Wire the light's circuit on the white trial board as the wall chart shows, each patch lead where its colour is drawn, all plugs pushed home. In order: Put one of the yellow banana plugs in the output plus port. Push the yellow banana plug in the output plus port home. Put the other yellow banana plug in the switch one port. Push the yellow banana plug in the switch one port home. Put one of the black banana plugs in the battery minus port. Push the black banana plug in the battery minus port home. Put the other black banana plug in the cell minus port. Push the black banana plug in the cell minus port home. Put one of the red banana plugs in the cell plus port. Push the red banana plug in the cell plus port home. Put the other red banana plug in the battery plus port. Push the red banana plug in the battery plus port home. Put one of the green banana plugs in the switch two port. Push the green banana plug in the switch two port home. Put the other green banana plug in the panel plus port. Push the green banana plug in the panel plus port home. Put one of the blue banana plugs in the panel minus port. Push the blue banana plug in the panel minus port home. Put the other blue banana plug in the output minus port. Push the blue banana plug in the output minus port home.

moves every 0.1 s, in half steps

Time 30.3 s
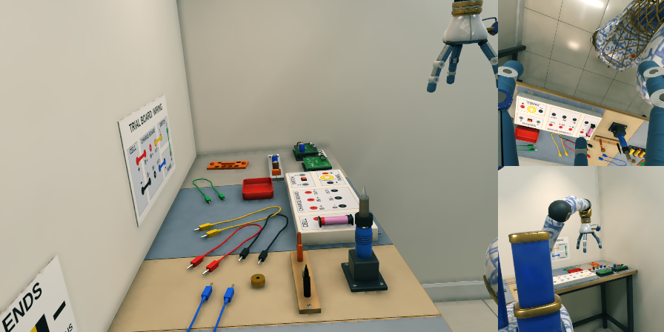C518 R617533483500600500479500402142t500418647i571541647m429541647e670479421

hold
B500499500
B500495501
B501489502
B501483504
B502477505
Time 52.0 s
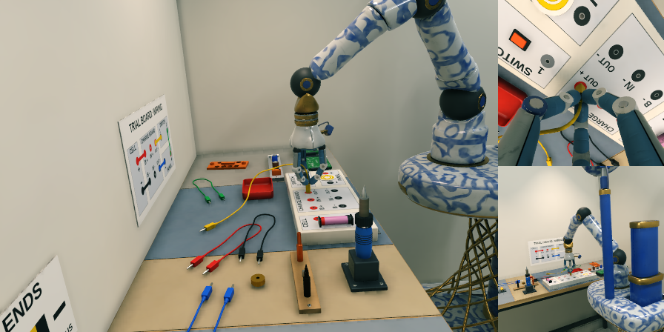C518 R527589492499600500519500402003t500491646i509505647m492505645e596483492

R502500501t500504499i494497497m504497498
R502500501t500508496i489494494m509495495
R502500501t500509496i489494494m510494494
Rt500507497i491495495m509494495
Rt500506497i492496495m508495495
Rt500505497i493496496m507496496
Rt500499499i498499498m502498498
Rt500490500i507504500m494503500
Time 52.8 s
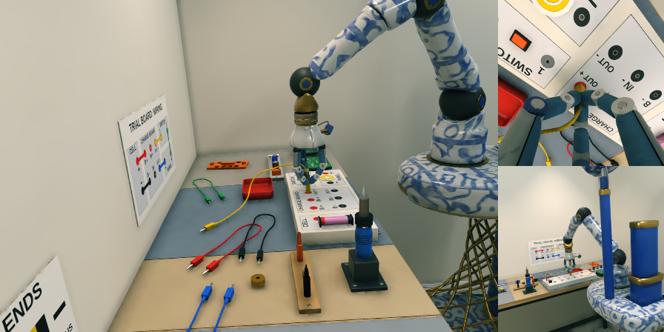C518 R527589492500600500519500402001t500492646i507504646m491505646e596483493

Rt500485501i513508501m489506501
Rt500486501i513508501m488507501
Rt500493501m492505501
Rt500498500m496502500
hold
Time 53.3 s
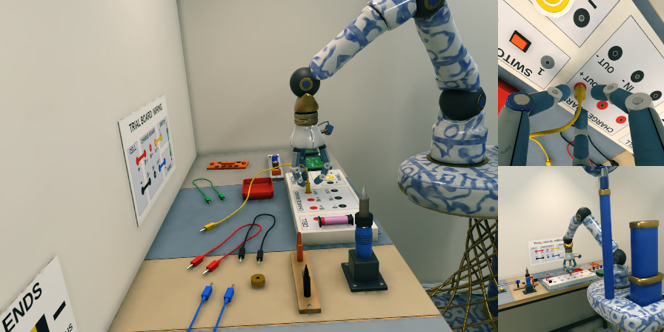C518 R528589492500600500519500402031t500477647i520512646m480512647e596483493

hold
hold
R500492500
R498470499e514492498
R494442498499502502500
R477420491498510503500
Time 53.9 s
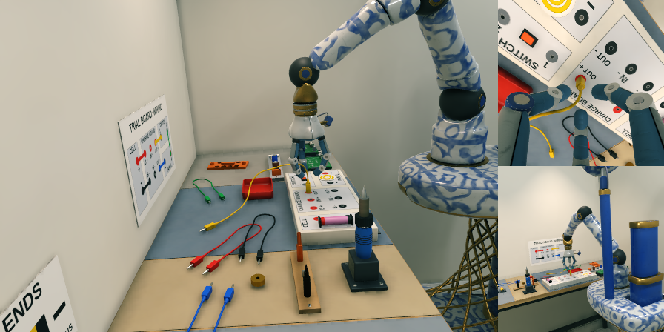C518 R527581491499600500518500402031t500477647i520512646m479512646e599481493

R457416484497522505500
R440434474490540510500
R430458470484556513500
R428478471478564514500
R428492474476568513500e476522485
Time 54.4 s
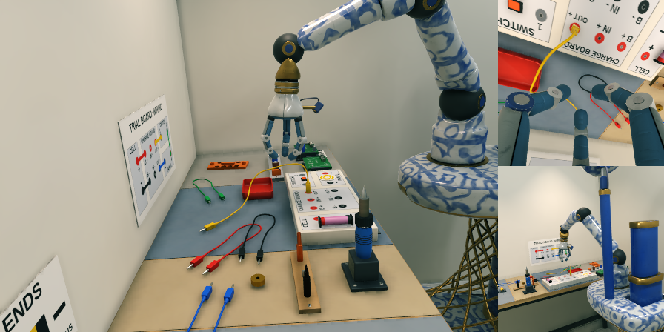C518 R510568484488599490475487404031t500477647i520512646m479512646e596483493

R432500474474568513500e479522485
R435504474472568512500e479520488
R437506475469568510500e479518492
R437510475465566507500e477518494
R439512476462566505500e476520495
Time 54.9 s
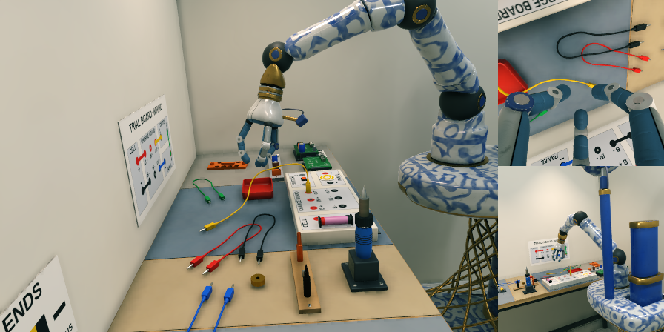C518 R493569477471593477428463442031t500477647i520512646m479512646e590489489

R440512477460564504500e477522498
R440518477459562503500
R439522476456560500500
R439528476454560499500
R440538477453558496500
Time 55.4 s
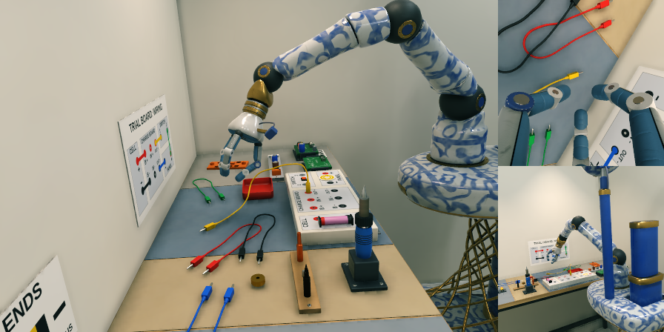C518 R476575471455582464412453504031t500477647i520512646m479512646e583496489

R443552477452554495500
R448568480453548494500
R463578486463536496500e461546507
R479582492477524498500
R492572497488512499500
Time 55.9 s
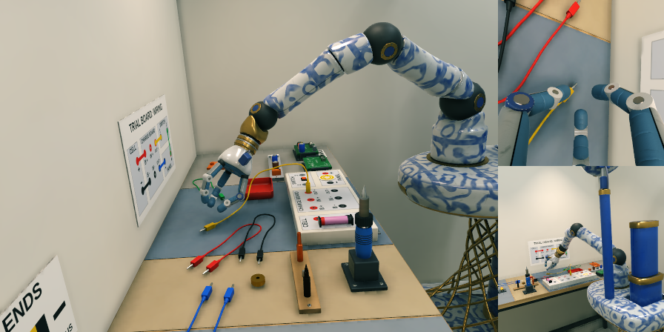C518 R466593466445572457418465546031t500477647i520512646m479512646e573507491

R497554500
R500528503499500502500
hold
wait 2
Rt500503500i498498500m503499500
R497500498t500504499i496497499m504498499
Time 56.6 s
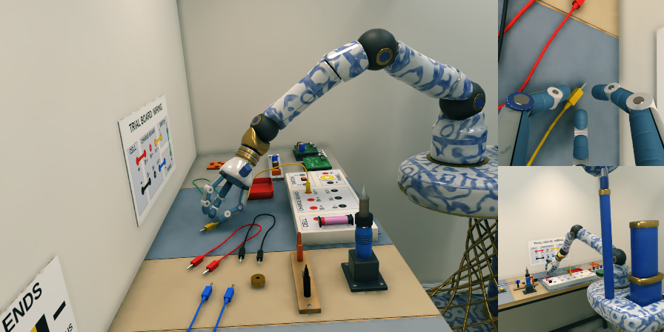C518 R466598467444571457419465546030t500477647i520512646m480512646e570510492

R494502498502502501500t500512495i485491493m515491493
R493506500t500501500i498499500m502499500
R493506500t500507497i491495496m509495496
R493506500502502501500t500495502i505503503m495503503
R494504498t500496502i505503503m495503503
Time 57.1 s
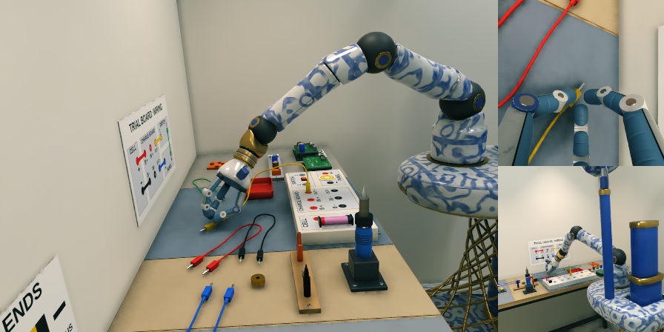C518 R464599467443571458420464547011t500485644i511506643m489506643e569512491

R497506498
R498508499
R500510500
R502512501
R500512503
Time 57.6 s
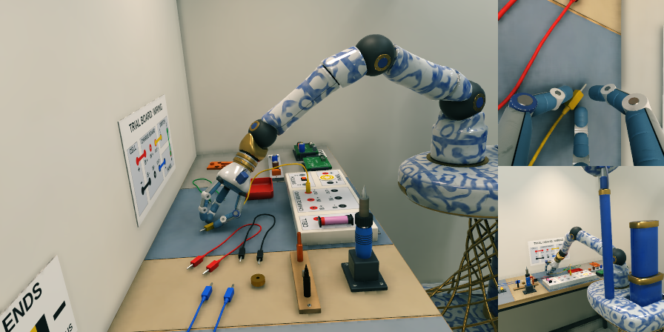C518 R464601466443571459420463547024t500480647i517510647m483510647e569514491

R499512502
R500510500
R500510500
R500498500
hold
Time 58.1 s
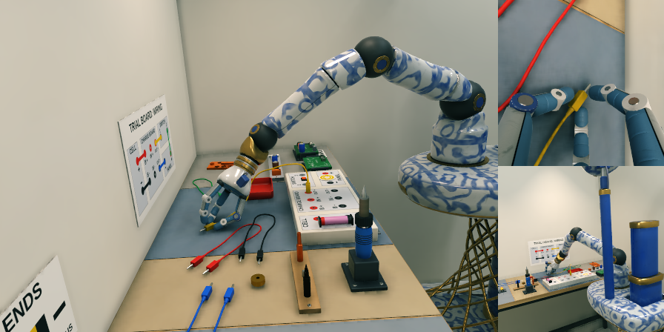C518 R464603466443571458420463547023t500481646i517510647m483510647e568514491

hold
hold
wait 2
Rt500508500m509495500
Rt500510500
hold
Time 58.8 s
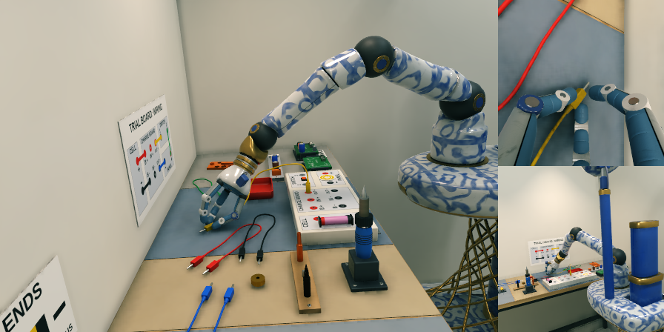C518 R464603466443571459420463547016t500486647i517510647m488508648e568514491

Rt500506500m506496499
Rt500508498m508492496
Rt500511497m510489494
Rt500512495m512486491
Rt500513494m513484490
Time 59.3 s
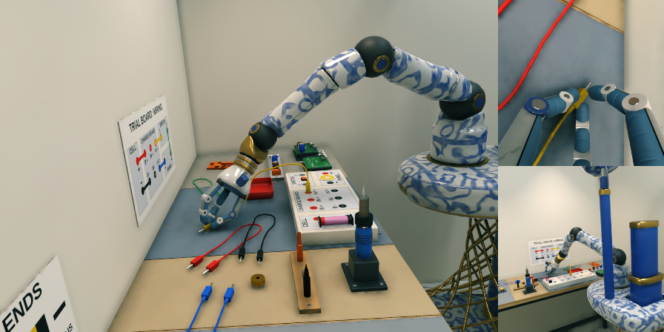C518 R464603466443571459420463547014t500489648i517510647m489509649e568514491

Rt500513492m514481489
hold
hold
hold
R503472502502498501500
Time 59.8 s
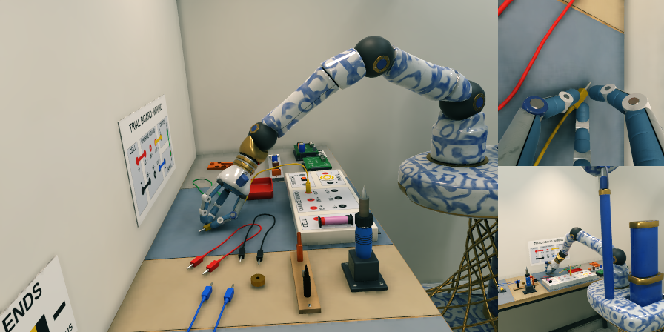C518 R464602466443571459420463547013t500489647i517510647m489509649e568514491

R507440505507496505500
R522416513523490509500
R538410519541482514500
R551412524553474518500
R560420530561470518500
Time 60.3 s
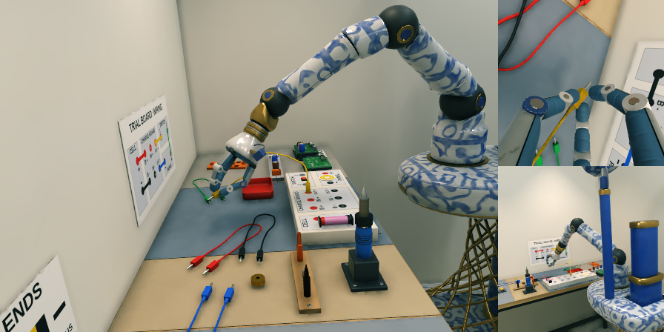C518 R472581471440575472420443520013t500489647i517510647m489509649e580499488

R566438535563468515500e583444463
R571452538565468512500e581454462
R574468540566468507500
R575476543568468504500
R576484542569466500500
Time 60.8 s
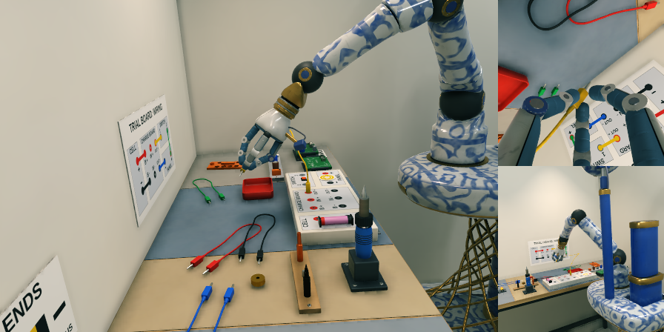C518 R491571482437578498428442462013t500489647i517510647m489509649e601486481

R576490542568466497500
R578494543568468494500
R578498543569468490500
R579502544566468486500e569520441
R581506548566470483500e568524445
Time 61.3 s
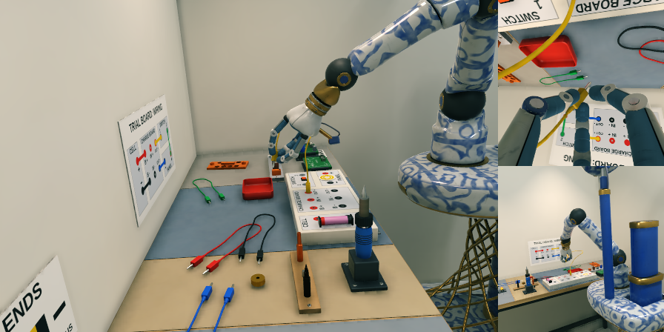C518 R511570494440576525444482419013t500489647i517510647m489509649e619485470

R585514550563472481500e565528450
R583524552559474478500e558532453
R572544544548480480500e538536453
R555560534535486485500e516538457
R529562521519492491500e494536467
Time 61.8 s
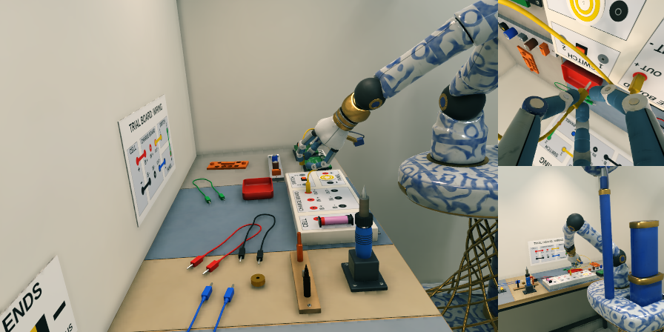C518 R529580505444570544462525411013t500489647i517510647m489509649e631492459

R511552508e485528477
R503530502e486516488
Re495504497
R500502500
hold
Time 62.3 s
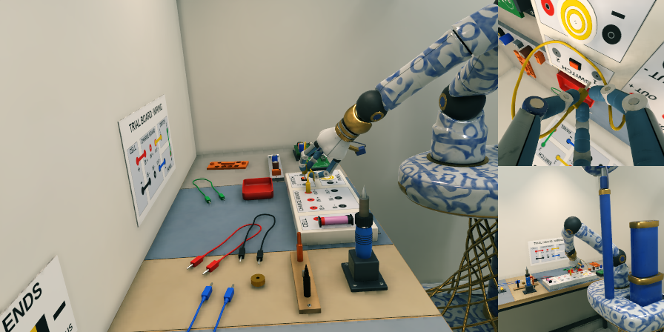C518 R530586506445570544462526411013t500489647i517510647m489509649e628496456

R500500500
R503502500500500503500
R504504498501500506500
R505506496503500507500
R506506495
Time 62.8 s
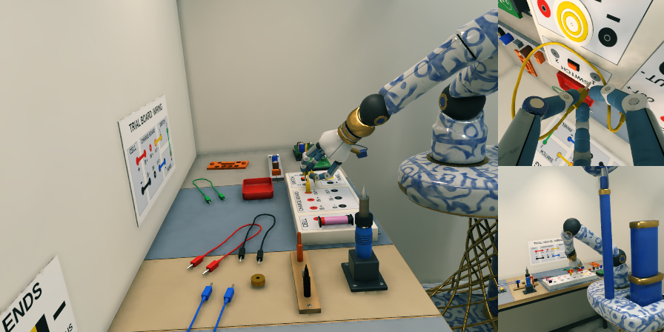C518 R531587505442568545461526411013t500489647i517510647m489509649e630498454

R508508496502500504500
R506508499501500506500
R501510498
R498510499
R496508499
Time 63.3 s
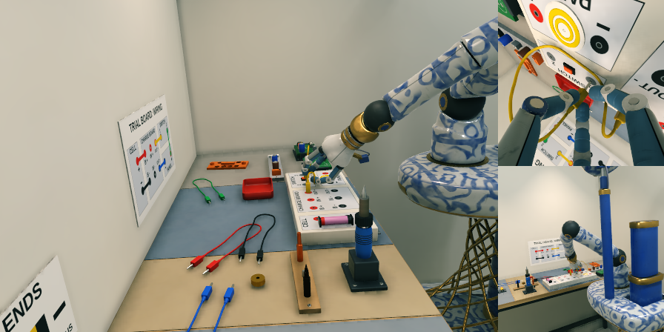C518 R531589505440566546461526412013t500489647i517510647m489509649e631502451

R494506501
R496506502
R496506502
R499506502496500495500
R500506500490500490500
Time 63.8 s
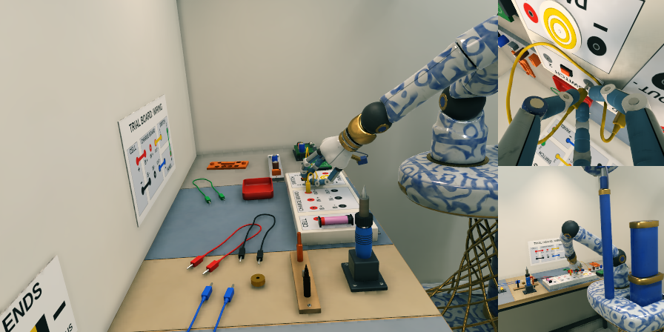C518 R530591505442568544461525411013t500489647i517510647m489509649e629501452

R499506502484500484500
R499506502479500481500
R498506503476500478500
R498506503479500481500
R499504502488500486500
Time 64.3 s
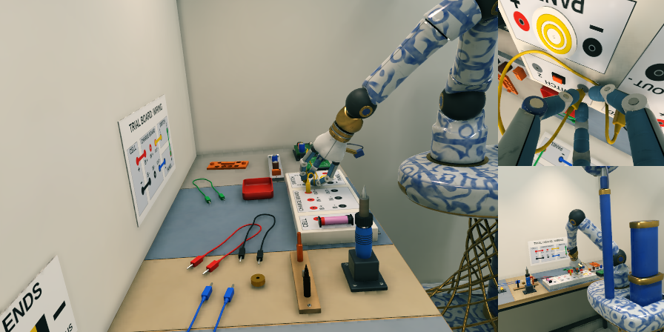C518 R530592505454583532464516408013t500489647i517510647m488508649e619487468

R500502500495500494500
hold
hold
R499500502491500489500t500493499i498499500m496501497
R498498503485500477500t500486499i502501500m491504497
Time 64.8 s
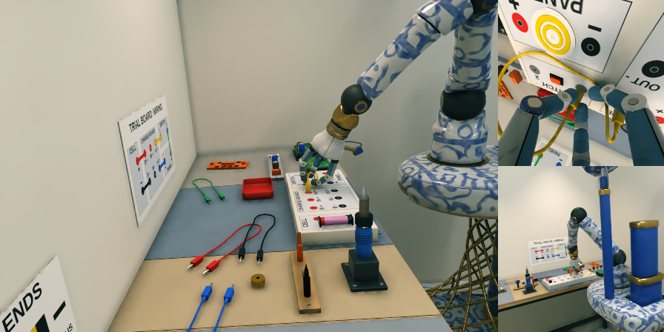C518 R531592505459587528465513407016t500486647i516509647m487508647e616484473

R495496507479500468500t500486498m490505496
R495492504475500463500t500492500i504502500
R491486506472500460500t500500501m498501500
R489484509472500460500i501501500m501500502
R486480510474500464500
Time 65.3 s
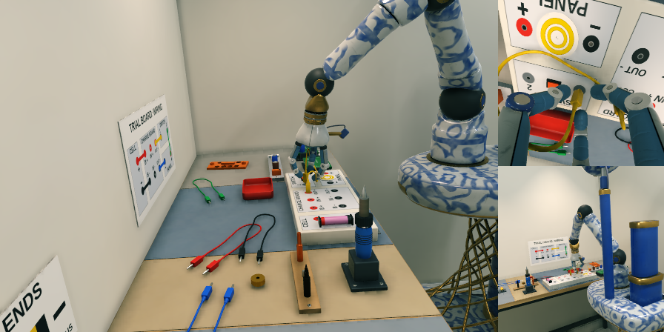C518 R529590506490599507468504405030t500477647i519511647m480512646e603480491

R486480510478500472500t500501500
R489484509487500484500
R493490507
hold
hold
hold
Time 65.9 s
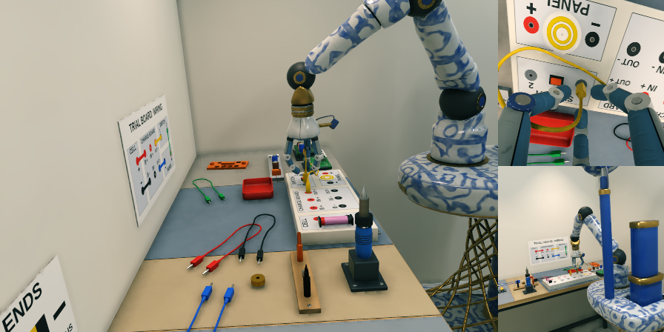C518 R528587507500600500468500405029t500478647i519511647m481511647e596482496

Rt500505500i496498500m504497500
R501500498
Rt500505500i496498500m505497500
R500500500t500506500i496497500m505498500
Rt500505500i496497500m505498500
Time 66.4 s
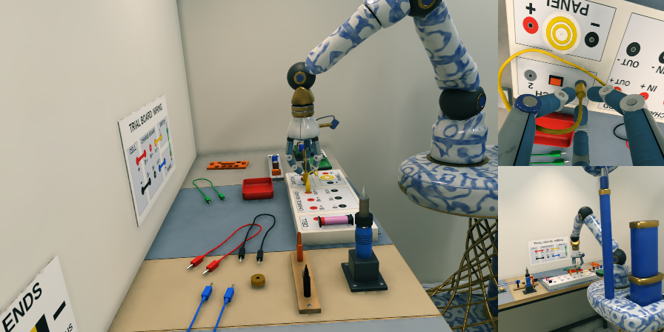C518 R528587507500600500468500405016t500485647i515508647m486508647e596482496

Rt500505500i496497500m505497500
Rt500505500i495498500m505497500
R500500500t500501499i499500499m501499499
R500506500t500507497i492496496m508495496
R500512500t500501500i498499500m501499500
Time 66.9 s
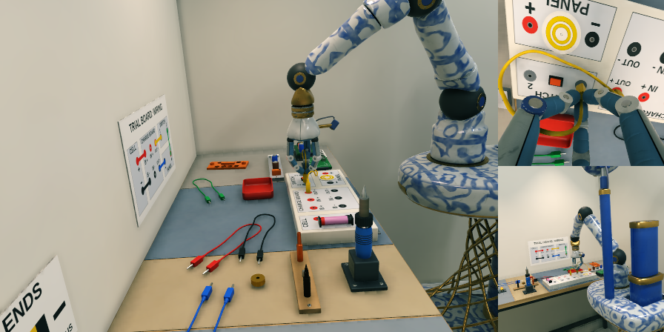C518 R527588507500600500468500405002t500492645i508505645m492504645e596482496

R500516500t500504499i496497498m505497498
R500518500t500508496i490494494m511494493
R501522498t500511494i485491491m515491490
R501526498t500510495i487492492m514492491
Rt500509495m513492492
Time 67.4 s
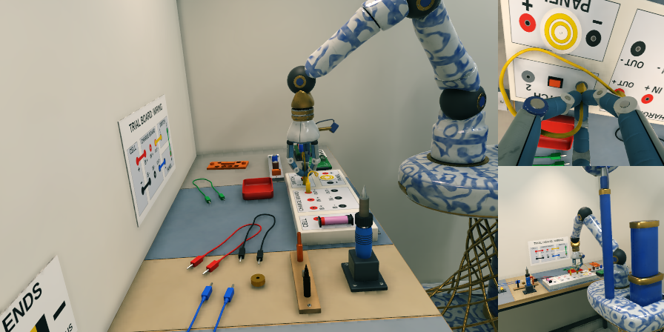C518 R527589507499600500468500405001t500492645i508505645m493505646e595483495

R503518500
R503510500
R503500500
Rt500510495m514492491
R503500500
Rm513492491
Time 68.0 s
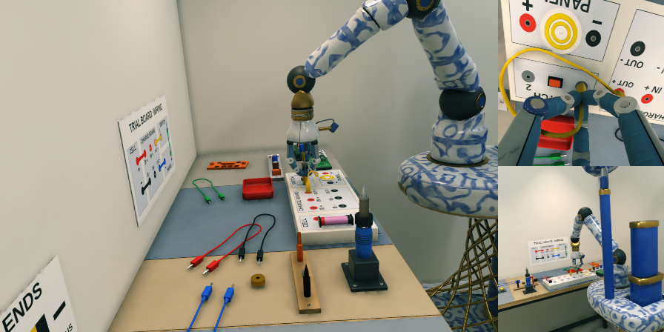C518 R527589507500600500468500405001t500492645i508505645m493505646e595483496

Rt500509495
Ri488493493m512493492
Rt500503498i494496496m506496495
Rt500492500i504502499m495502499
Rt500485501i511506501m488507501
Rt500484502i513507502m487508502
hold
Rt500497501i505503501m495503501
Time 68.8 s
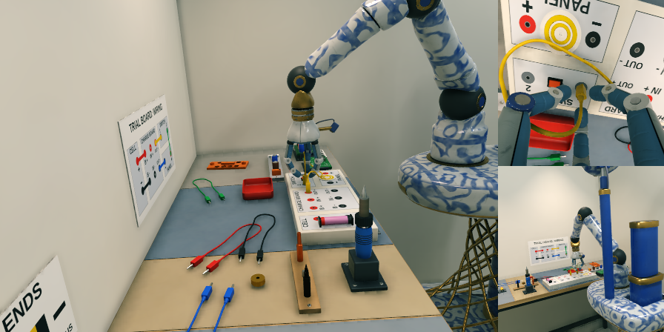C518 R527589507500600500468500405029t500477647i519511646m481511647e595482496

hold
hold
hold
R500494500
R500470500
R500442500e527484504
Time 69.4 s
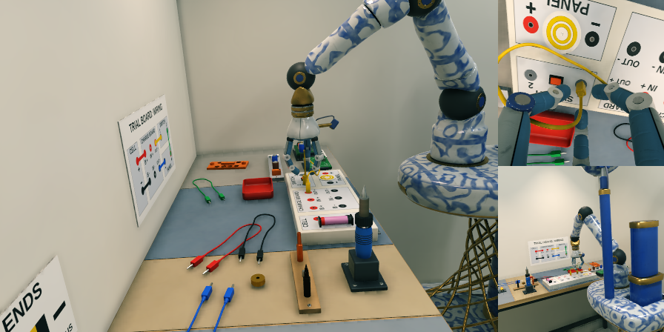C518 R527585507500600500468500405031t500477647i521512647m479512647e596482496

R500410500e536476508
R500390500e540472516
R502378501e539474521
R500376500
R498374496
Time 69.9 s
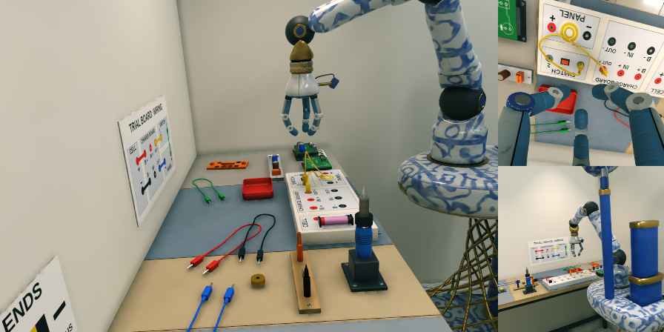C518 R527556507500600500468500405031t500477647i521512647m479512647e606475500

R496376492497504500500
R486388471490512500500
R475408445483520500500
R463454417478524499500
R457502401476528500500
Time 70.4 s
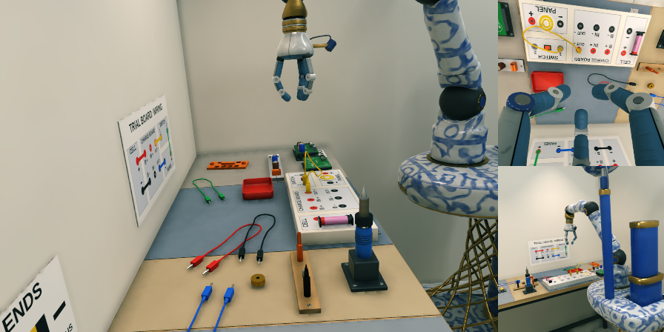C518 R522534493498599488455488412031t500477647i521512647m479512647e605475501

R455538397473530500500e469524468
R457556401470532501500e470524469
R458564404468532500500e470526474
R459566405468532497500e469528478
R458566407467532494500e466530479
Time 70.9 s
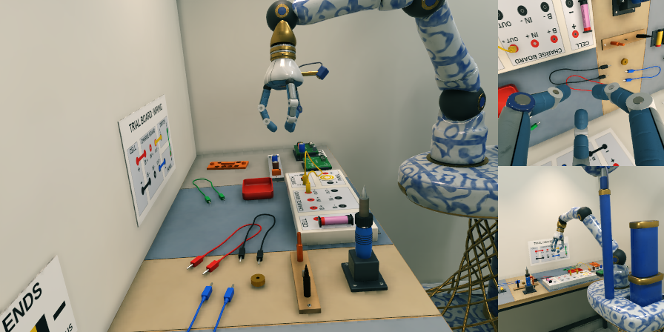C518 R511549467494593464432470433031t500477647i521512647m479512647e597482494

R458566407466534493500e465532477
R458568407464532492500
R460572408465530490500
R461578413468528490500
R463586417471526489500
